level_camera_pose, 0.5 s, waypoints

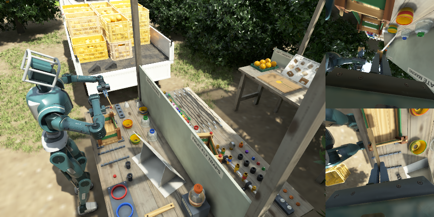R -470 1022 1176, 0 100 -1, 91 0 42, 5. L -502 1038 1539, 41 34 -84, 90 0 44, 5. Base. Camera 1297, 0 61 79, 100 0 0
R383755544500600499591500542005 L375759635541534416590500544005 B500500500

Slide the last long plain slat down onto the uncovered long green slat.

R367770565500600499591500541000 L382767620543534416589499545000
